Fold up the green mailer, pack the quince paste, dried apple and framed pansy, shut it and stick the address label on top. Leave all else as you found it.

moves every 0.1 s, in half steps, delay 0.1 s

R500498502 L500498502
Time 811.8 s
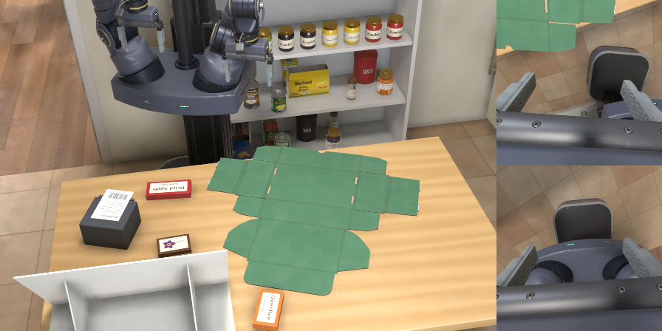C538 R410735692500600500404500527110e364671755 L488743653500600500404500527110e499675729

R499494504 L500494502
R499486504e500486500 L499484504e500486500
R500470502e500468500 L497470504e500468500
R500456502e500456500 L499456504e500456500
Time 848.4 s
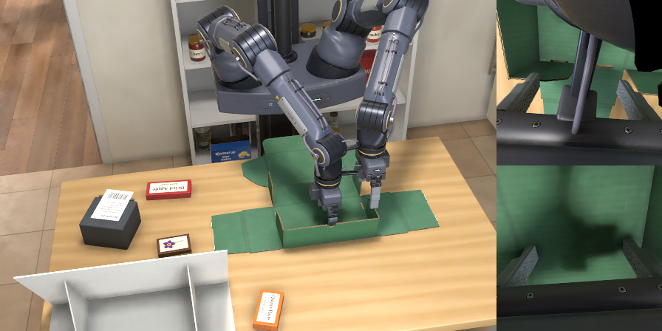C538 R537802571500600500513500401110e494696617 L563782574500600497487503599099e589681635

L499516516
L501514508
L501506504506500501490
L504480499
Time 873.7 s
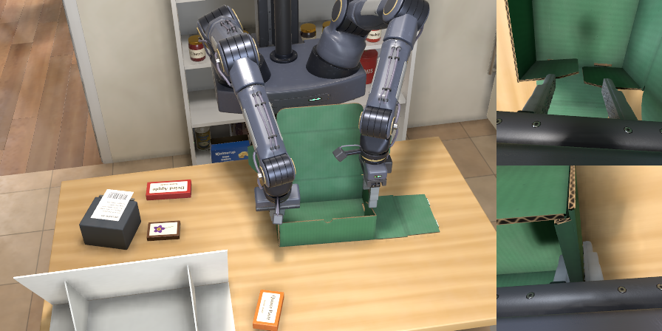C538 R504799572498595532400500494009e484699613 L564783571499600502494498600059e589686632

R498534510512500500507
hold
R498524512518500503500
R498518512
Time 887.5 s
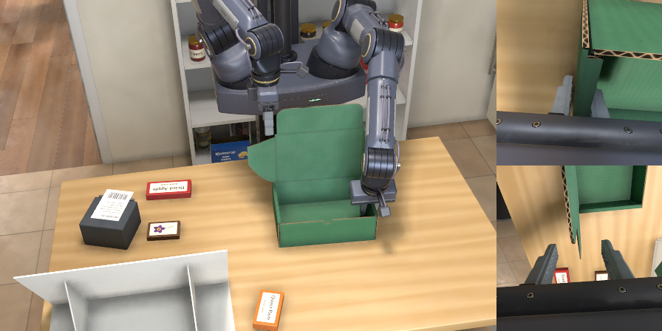C538 R502736587500600500506500400056e460651648 L564799575498595531400500494016e575705623

R557504502
R546504502
R526502501
hold
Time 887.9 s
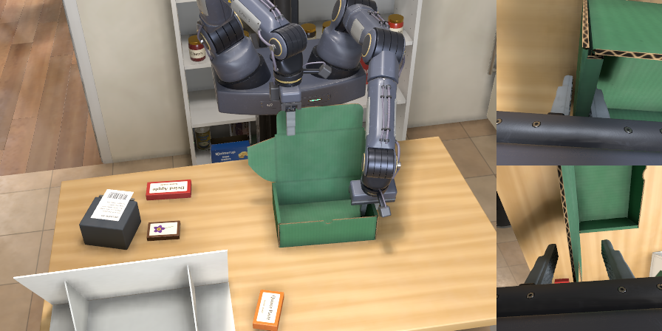C538 R515737587500600499506499400056e467652645 L564799575498595531400500494016e575705623

hold
R500500500500500500460
R502500500500500500460
R502500500500500500460
hold
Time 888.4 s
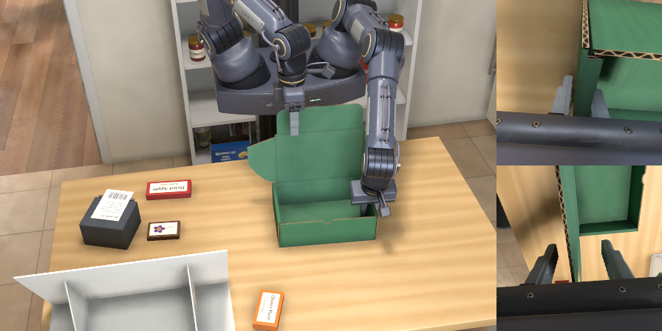C538 R516737587500600499506499400056e468653644 L564799575498595531400500494016e575705623

R500500502500500500460
R500500502500500500466
hold
hold
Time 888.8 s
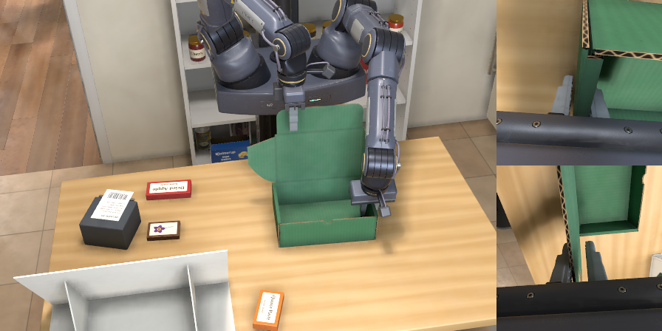C538 R516737588500600499506499400016e468653644 L564799575498595531400500494016e575705623

hold
hold
R499500504502500500500
R497504526516500501500
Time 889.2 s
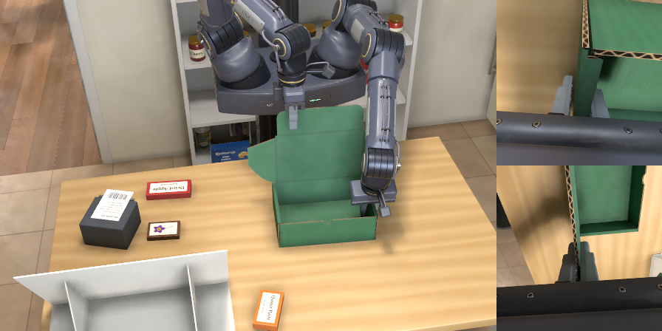C538 R516737588500600499506499400002e468653644 L564799574498595531400500494016e575705623

R497508552528500503500
R495522574530500503500
R495536586528500503500
R496550582528500503500
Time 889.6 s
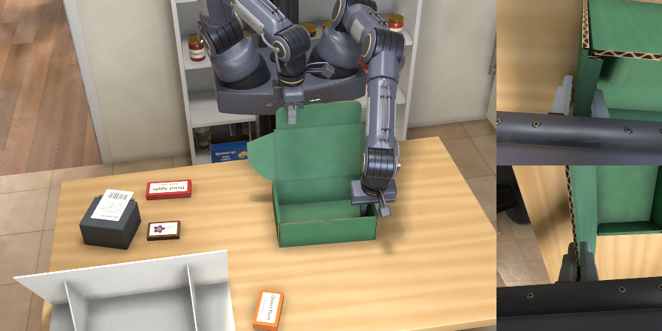C538 R515738597499599513506513401002e467653644 L564799575498595531400500494016e575705623

R495562572530500503500
R496566556530500503500
R498568544530500503500
R498564532530500501500e522538455
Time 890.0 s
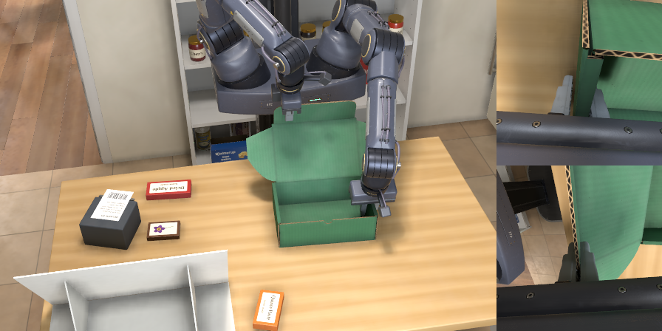C538 R514748613498594533506533406002e467655641 L564799575498595531400500494016e575705623

R500554522528500503500e522540455
R500534510518500501500e513530470
R500512498504500501500
R502478480488500500500
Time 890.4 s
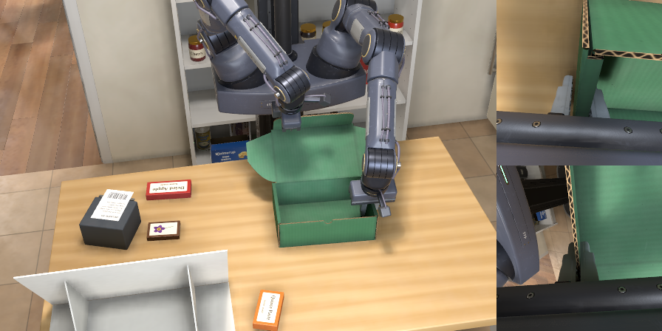C538 R514758618497585552506552415002e470663633 L564799575498595531400500493016e575705623

R504452464480500498500
R506438444476500498500
R506436430478500498500
R508446422482500499500
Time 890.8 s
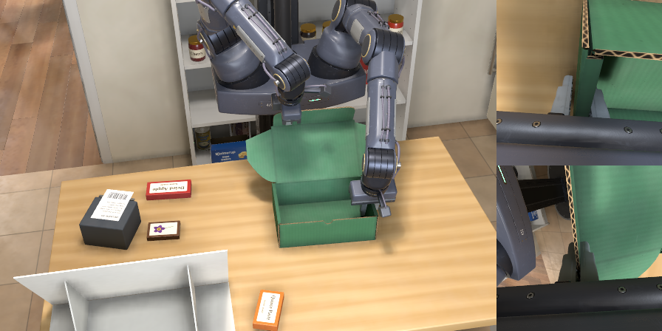C538 R514749612497590543506543410002e469659637 L564799574498595531400500493016e575705623

R507458426486500500536
R504478452
R503494482
hold
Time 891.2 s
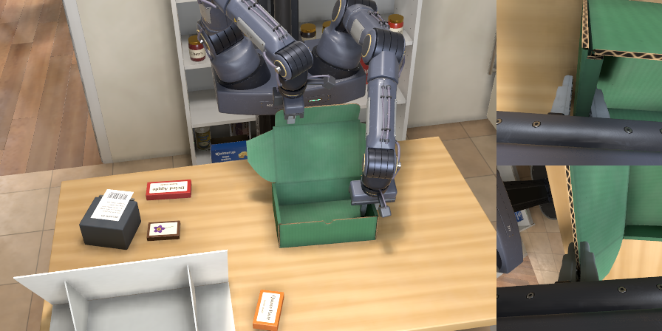C538 R515740598498594535506535407002e470659636 L564799574498595531400500493016e575705623

hold
hold
hold
hold
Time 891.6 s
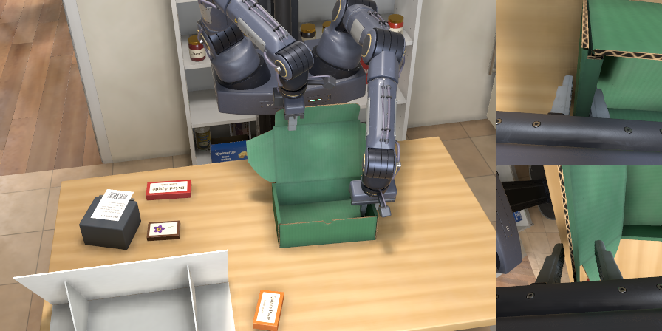C538 R515740598498594534506534406038e471659636 L564799574498595531400500493016e575705623

R474492499 L503486505514500500509
R444486496 L505448497514500500512
R427482497 L502408488
R429480502498500500540 L502388490506504501513
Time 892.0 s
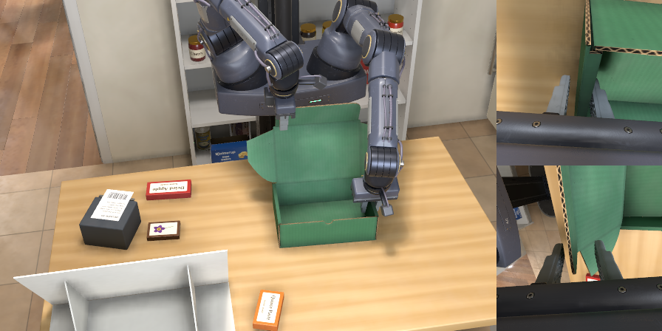C538 R508738597498594535506535406038e467658638 L564793573498594535400500493028e574705623

R437482501500500500540 L517392505501518504500
R451488499500500500540 L534406524495536507509e532418528
R473494501500500500540 L550420541490554508500e549400545
R491498503500500502540 L560424553488564510510e556394561
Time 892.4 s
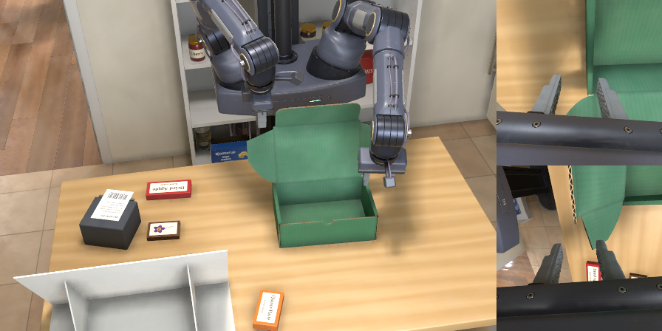C538 R495735596498594534506534406050e460655642 L569771575501594533401497512045e577692627

R502500502500500502529 L563432558488568512500e557404569
R502500502 L563430558487570514509
L563432560488570512500
L561430559486568512509
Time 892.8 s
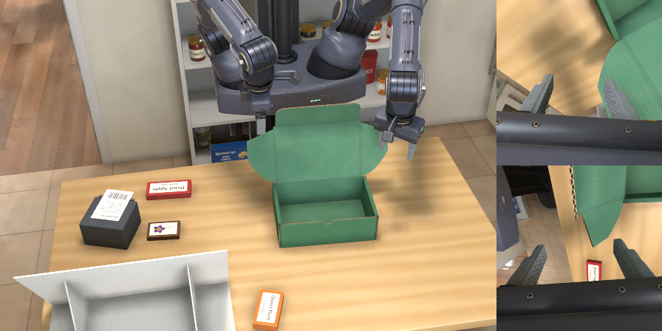C538 R495735597498594534506534406086e459655642 L583756587506597522420492560064e590670643

L555434558486568512500
L550440562488568512509
L536454571488568512500
L521468579488566512506
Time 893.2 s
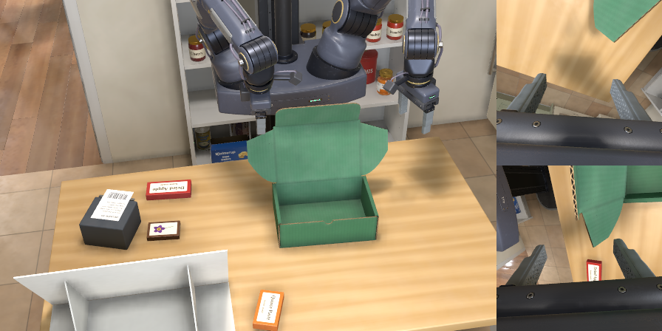C538 R495735597498594534506534406086e459655642 L594743599505600508460495592082e600656664

L505484576490554510500
L497494562493542507500
L497498538497524504500
L498498514500508502500
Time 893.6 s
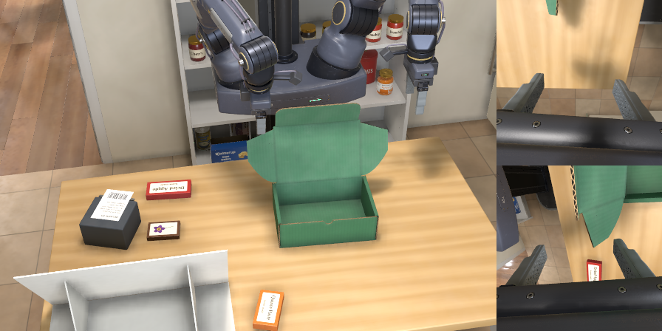C538 R495735597498594534506534406086e460655642 L596740614500600500496500600088e604648684

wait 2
L500500502
hold
R497498504
L500500502
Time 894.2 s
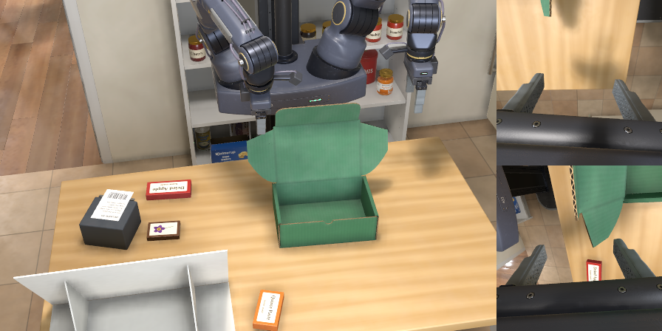C538 R495735597498594534506534406086e460655642 L596740614500600500498500600088e604648685

hold
R498500502 L500500502
hold
hold
B504499501
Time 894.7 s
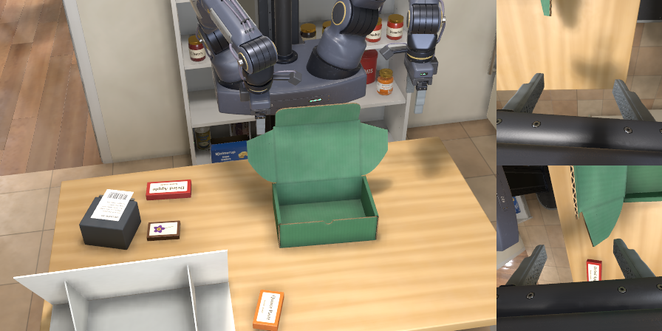C538 R495735597498594534506534406086e459655642 L596740614500600500498500600088e604648685

B515497502
B529493504
B542490506
B551488507
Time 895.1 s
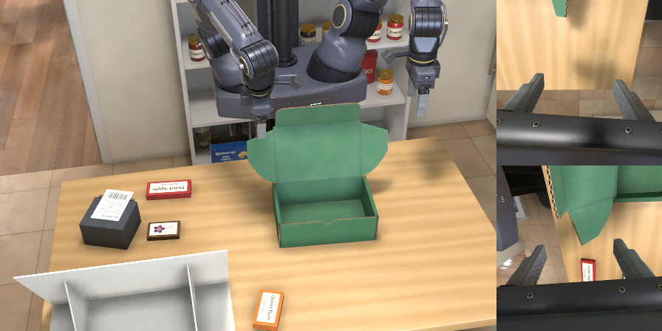C538 R495735588497594534507534406086e459655635 L596740607500600500497500600088e604648679

B555487507
B551488507
B544490506
B530493504
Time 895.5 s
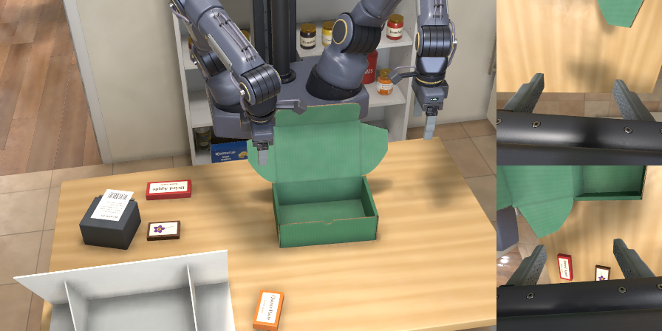C538 R496735564497594534509534406086e459655611 L596740584500600500495500600088e602648658

B516496502
hold
hold
hold
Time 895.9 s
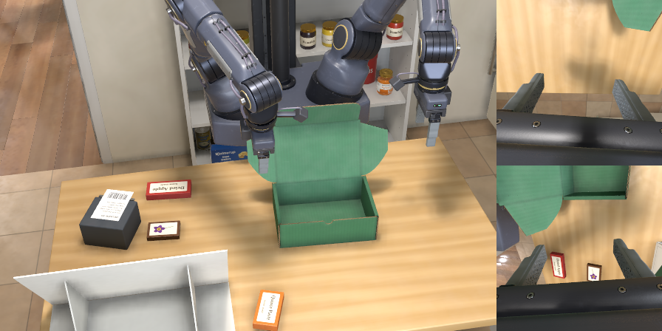C538 R496735559496594534509534406086e458654603 L596740580500600500494500600088e601648651

hold
hold
hold
hold
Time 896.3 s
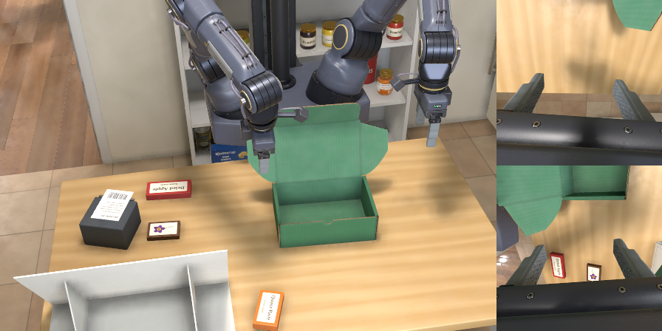C538 R496735558496594534509534406086e459655602 L596740579500600500494500600088e602648650

R504524478490526498500
R508548455480552497500
R508560445478562496500
R508560443476564498500
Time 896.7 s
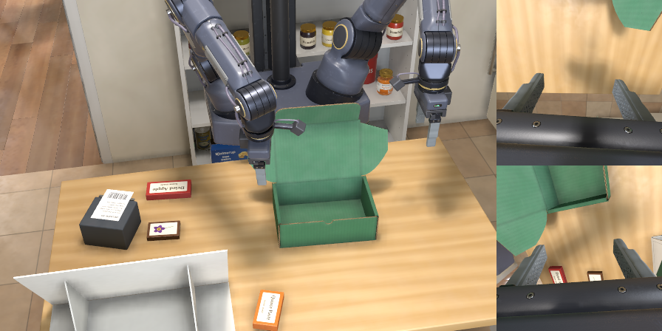C538 R497742552505597525487526404086e458656601 L596740579500600500494500600088e602648650

R509560441474566497500
R509558441474566495500
R507560440474566495500
R505558440474566495500
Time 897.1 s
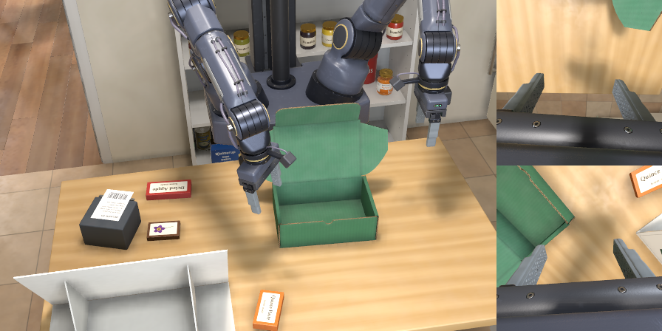C538 R499755539514599503443511419086e460658599 L596740579500600500494500600088e602648650

R505558440474564495500
R505558440474566497500
R505558440474566497500
R502556441474564495500
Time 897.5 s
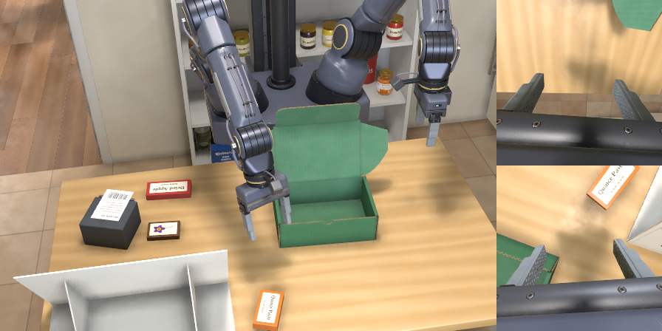C538 R500768526511597479411500454086e468661595 L596740579500600500494500600088e602648650

R500556441474566495500
R500556441474566497500
R501550449476558498500
R499540457480550498500
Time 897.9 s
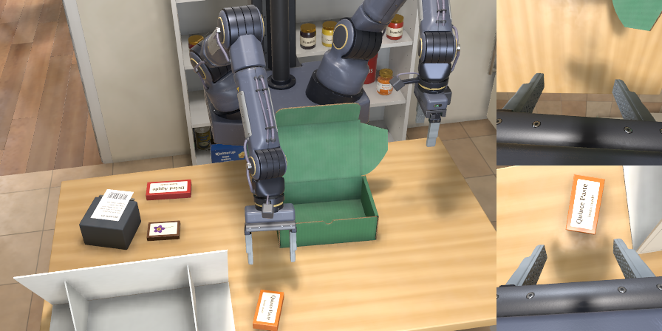C538 R500781513498592460400499501086e487669591 L596740579500600500494500600088e602648651

R498520475488530500500
R499506492
R500498502498500500500
hold
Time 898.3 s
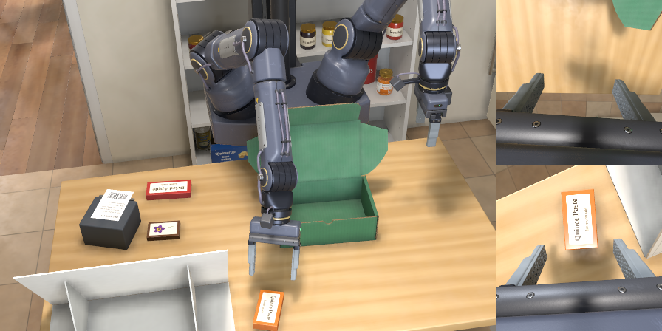C538 R500785508491588454402500519086e500677591 L596740579500600500494500600088e602648651

hold
R496518479
R491538458
R490552454500502500500
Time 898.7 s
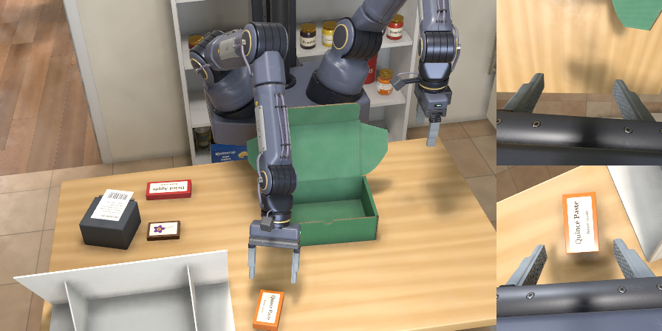C538 R499787505491588454402500519086e500679589 L596740580500600500494500600088e602648651

R491550458
R494548466
R494540477
R496522489
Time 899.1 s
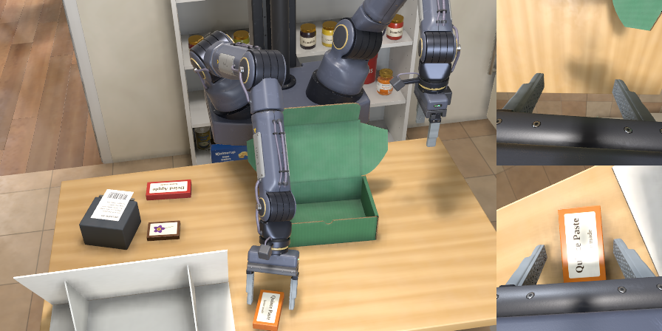C538 R498799497490588454402500520086e498692582 L596740579500600500494500600088e602648651

hold
R500498502
hold
R500500502500500500460
R498498502500500500460
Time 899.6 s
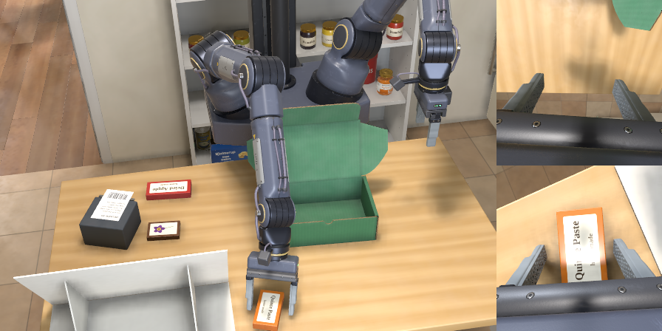C538 R498800496491588454402500519086e498695580 L596740579500600500494500600088e602648651

R498498502500500500460
R498498502500500500465
hold
R500498502
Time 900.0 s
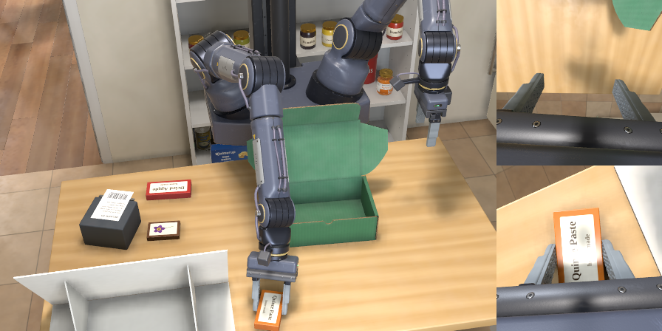C538 R498800496491588454402500519056e498695580 L596740579500600500494500600088e602648651

R500492502
R500464502
R500430502
R500414502
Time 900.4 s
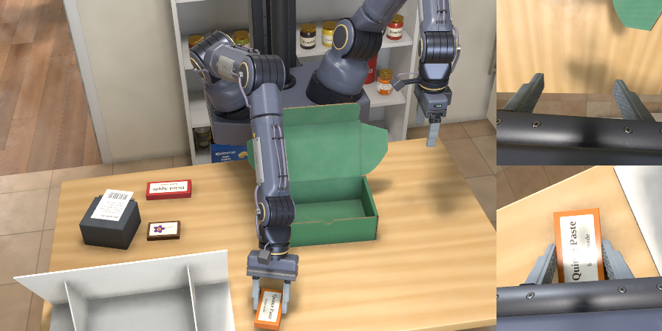C538 R498798496490588454402499519055e497693581 L596740579500600500494500600088e602648651

R498422502
R498454502
R498482502
hold
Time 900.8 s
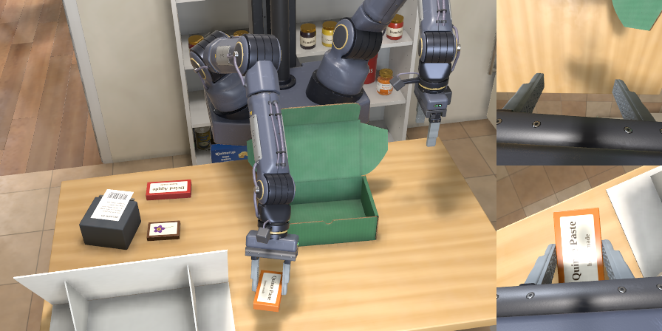C538 R498783496491588454402500519055e496683585 L596740579500600500494500600088e602648651

hold
R519486532498476500500
R537474565498450500500
R548464586500434500500
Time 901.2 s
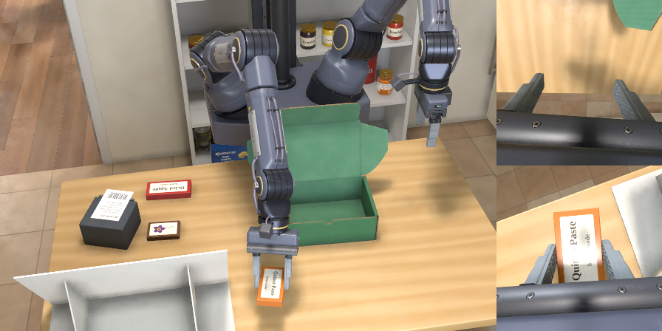C538 R500781500496588453400500507055e494680586 L596740579500600500494500600088e602648651

R551466592502430500500
R554464595502428498500
R556464597500428498500
R552468597500428500500
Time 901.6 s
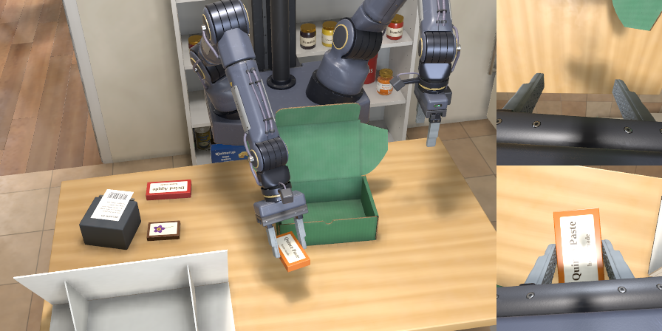C538 R512774519520588457409500458055e479665592 L596740579500600500494500600088e602648651

R553474603500426500500
R551486602500428500500
R553494605500426500500
R552498607502426500500
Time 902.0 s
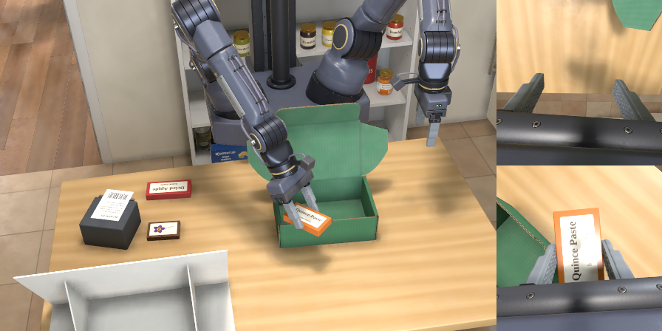C538 R523770541539588473444499417055e462661595 L596740579500600500494500600088e602648650

R552500607502428498500
R547508600502428498500
R538524586502434500500
R524560557500458500500
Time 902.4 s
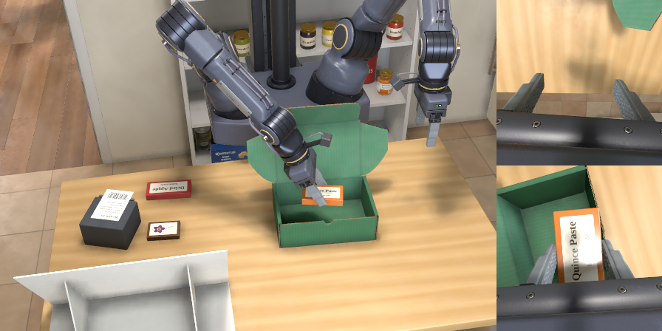C538 R534771563547588497495500400055e454666591 L596740579500600500494500600088e602648650

R513590531
R505600515
R501590506
R498572502
